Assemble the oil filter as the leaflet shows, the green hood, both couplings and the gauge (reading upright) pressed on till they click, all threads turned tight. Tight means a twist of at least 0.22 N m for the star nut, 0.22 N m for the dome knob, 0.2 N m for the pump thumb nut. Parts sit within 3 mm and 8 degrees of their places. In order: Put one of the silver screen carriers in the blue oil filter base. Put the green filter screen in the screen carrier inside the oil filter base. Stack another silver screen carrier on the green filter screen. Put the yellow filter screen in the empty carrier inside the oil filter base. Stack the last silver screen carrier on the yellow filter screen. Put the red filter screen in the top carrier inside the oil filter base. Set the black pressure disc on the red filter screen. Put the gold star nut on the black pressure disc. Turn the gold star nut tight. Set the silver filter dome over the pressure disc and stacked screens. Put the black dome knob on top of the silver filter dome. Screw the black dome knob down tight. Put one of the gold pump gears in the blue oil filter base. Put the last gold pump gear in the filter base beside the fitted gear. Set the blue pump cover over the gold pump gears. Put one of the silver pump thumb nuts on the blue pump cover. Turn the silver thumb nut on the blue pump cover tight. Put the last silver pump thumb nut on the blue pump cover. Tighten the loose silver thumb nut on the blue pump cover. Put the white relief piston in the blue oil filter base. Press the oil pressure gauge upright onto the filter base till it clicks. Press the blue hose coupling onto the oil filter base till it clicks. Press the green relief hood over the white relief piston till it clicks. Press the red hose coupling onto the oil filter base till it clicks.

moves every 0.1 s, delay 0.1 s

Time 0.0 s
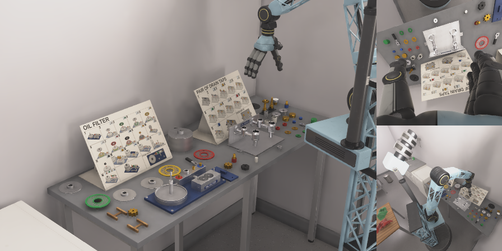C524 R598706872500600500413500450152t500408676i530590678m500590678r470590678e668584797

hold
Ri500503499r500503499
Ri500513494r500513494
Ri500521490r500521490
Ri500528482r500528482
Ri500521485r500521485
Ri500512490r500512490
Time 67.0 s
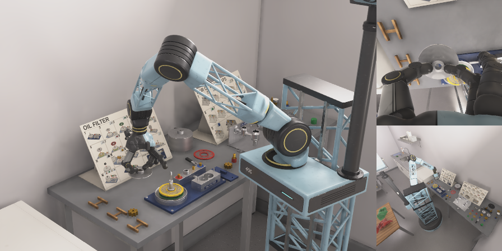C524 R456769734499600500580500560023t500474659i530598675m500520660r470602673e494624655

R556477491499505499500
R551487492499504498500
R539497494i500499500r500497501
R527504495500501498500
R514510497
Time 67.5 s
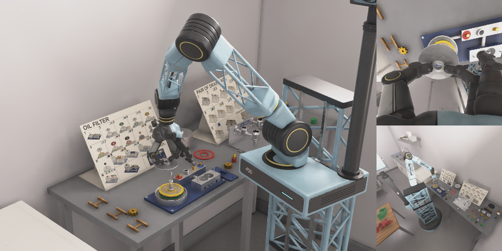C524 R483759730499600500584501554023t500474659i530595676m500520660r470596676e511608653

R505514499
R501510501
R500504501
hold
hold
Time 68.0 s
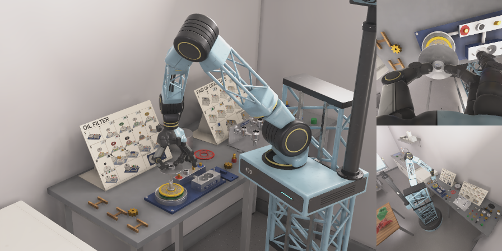C524 R486763730501600500584500554023t500474659i530595676m500520660r470594676e509609654

hold
hold
R500512500500500501500
R499525500499500502500
R499535500e478518516
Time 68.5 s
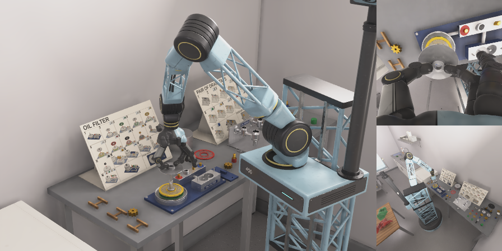C524 R486765730500600500584500554023t500474659i530595676m500520660r470594676e508610655

R500537500
R501534498
R501529500
R500521500
R500514500
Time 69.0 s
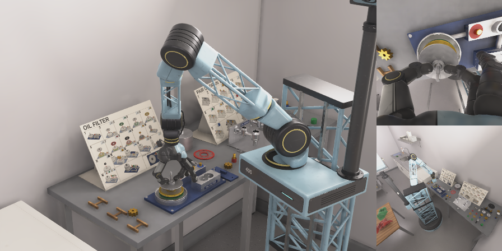C524 R486782730499600499584501554023t500474659i530595676m500520660r470594676e497620663

R500506500
R500502500
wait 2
R500500500t500505497m500492496
R500501500t500499500m500499500
Rm500501500
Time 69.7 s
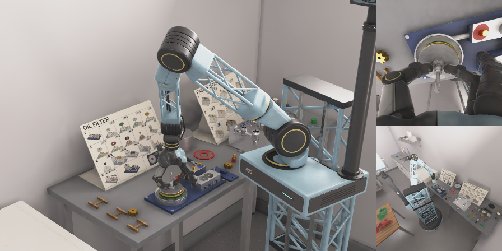C524 R486786730499600499584502554023t500474659i530595676m500520660r470594676e494622665

Rt500499500
Rt500498500m500502500
R500499500m500502500
R500491500t500495500i500502499m500506500r500502499
R500481500t500493500i500515492m500510500r500515492
R500468500t500491500i500520489m500511500r500517491
R500460500t500494500r500517490e524478482
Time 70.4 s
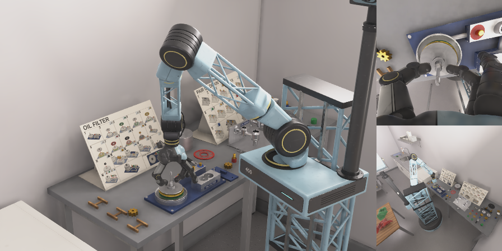C524 R486781729499600499584502554036t500469658i530602673m500527660r470601673e497620663

R500462500i500515490r500516489
R501471501i500512491r500514490
R503482510r500511492
R505490522500501499500i500505495
R510498539500504499500r500502498
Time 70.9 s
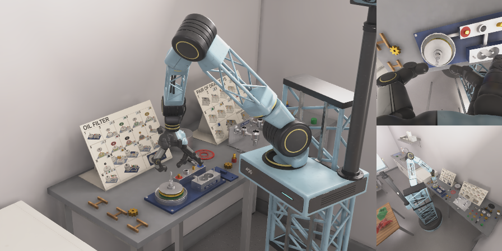C524 R487766732499600499584502554046t500464658i530623659m500533660r470624658e507610658

R515502554500506500500
R519505564500507500500i500505496r500503497
R519507567500508500500i500505496e479519550
R519510567501509500500e478523550
R519512567501510500500i500503497
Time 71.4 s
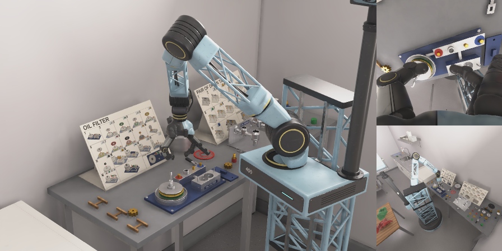C524 R495768761499600499590501544046t500464658i530623659m500533660r470622659e499616677

R520513567501510500500i500501499
R520515566501510500500
R519517565501510500500
R520519565501510500500e493534555
R520521565501509500500e496536555
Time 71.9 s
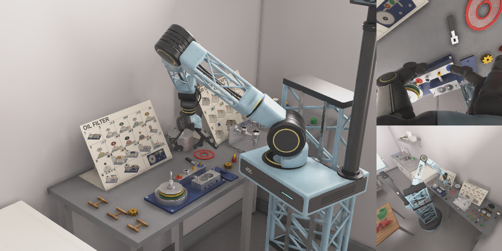C524 R505776795500600499596500527046t500464658i530625657m500533660r470622659e491630706

R519522563501509500500e499536553
R517521559502507501500e503533549
R515521551502506501500
R511518539
R507516526501502500500
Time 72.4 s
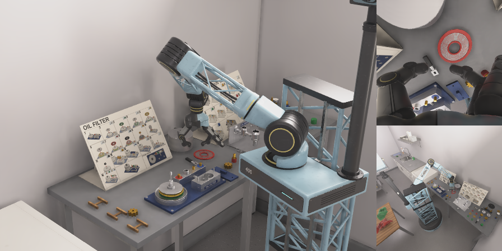C524 R514787825500600500599500514046t500464658i530625657m500533660r470622659e491648732

R503514513
R501514504
R499509501
hold
hold
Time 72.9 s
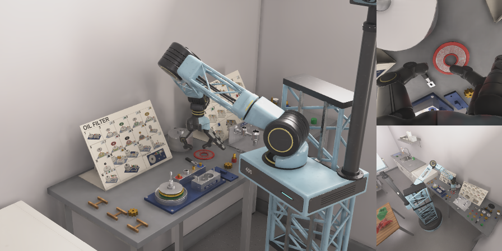C524 R515794831500600500599500513046t500464658i530625657m500533660r470622659e492656740

R500499499
hold
hold
R501512500
R501523499
R501525499
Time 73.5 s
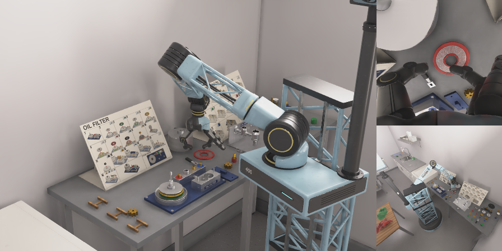C524 R515795830500600500599500513046t500464658i530625657m500533660r470622659e492656740

R500517500
R501508499
R501503500
hold
Rt500501499
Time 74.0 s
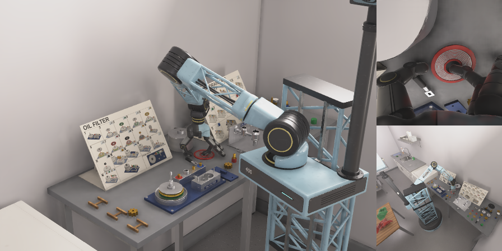C524 R516803830500600500599500514046t500464658i530625657m500533660r470622659e492661743

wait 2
Rt500502500m500497500r500502498
Rt500503500m500495500
hold
Rt500505500m500495500r500503497
Rt500505500m500495500
Rt500505500m500495500
Rt500504500m500495500
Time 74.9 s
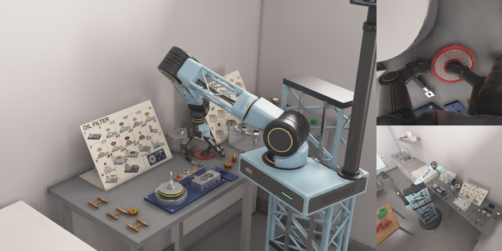C524 R516803830500600500599500513035t500469658i530625657m500527660r470621660e492661743

Rt500503500m500495500
Rt500503500m500495500
Rt500500499i500499501m500497499r500503497
R500501500t500503498i500496504m500493496r500500499
Rt500505497i500493506m500489494r500496503
R500501499t500506497i500492507r500493505
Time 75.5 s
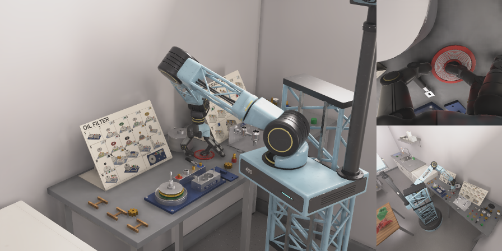C524 R516803830500600500599500513028t500471658i530623658m500523660r470620661e492661743

Rt500508497i500490508m500488495r500492506
R499502499i500491507r500492506
Rr500493505
Ri500493505
hold
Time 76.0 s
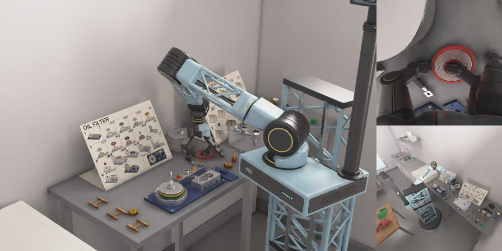C524 R517802830502600501599498513027t500472658i530615665m500522660r470614666e491661742

Ri500493504r500494504
hold
Ri500493505
R496498499i500492505
R496491499
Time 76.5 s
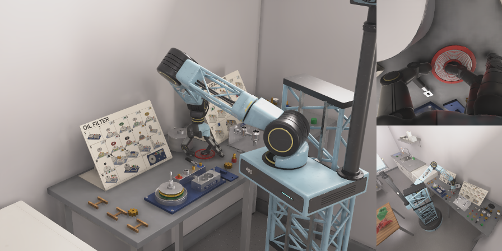C524 R517802830503600501599497513027t500472658i530613667m500522660r470612667e490662742

R492484494
R486481486i500494503
R475480474499499502500i500494503
R464479464499497501500i500493503e488479461
R456479456500496500500i500494503e485479452
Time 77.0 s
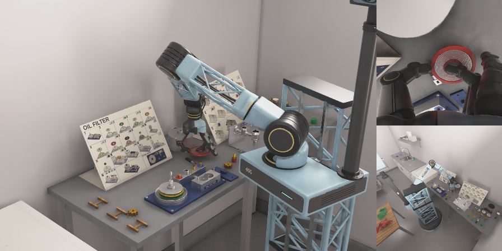C524 R508794823500600500599500514027t500472658i530601673m500522660r470603674e490654736

R453481452500495500500i500494502e486481449
R453483452500495500500e489482450
R453486452499494500500e491486451
R451486451499494500500e493487452
R452489451499494500500e494490454
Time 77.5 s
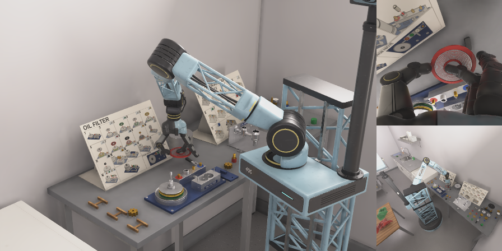C524 R484785799499600500597501523027t500472658i530594676m500522660r470602674e484644710

R452490451499494501500e495491455
R452493451499493501500
R451494451500493500500
R451496451500493500500
R451498451499493501500e497502462
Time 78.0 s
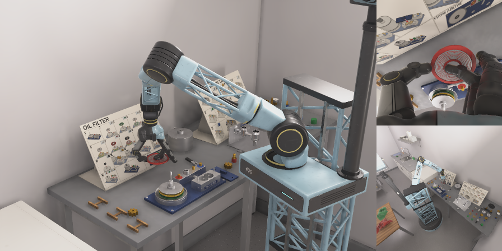C524 R459781773499600500594501534027t500472658i530594676m500522660r470602674e482640687

R451499451499494501500
R451501451499494501500
R452503450500494501500
R453505451500494500500
R452507451499494500500e495516471
